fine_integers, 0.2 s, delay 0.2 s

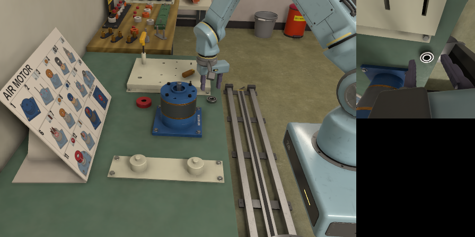R 410 -338 31, 1 3 -100, -94 -34 -3, 47. Base. Camera 463 624 574, 3 -81 -58, -100 -5 2
41033,-33782,3077,-25463,17772,130,4749,0,0,0

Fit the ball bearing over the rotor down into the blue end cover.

40009,-31752,2695,-27122,15869,-61,4748,-2,6,1
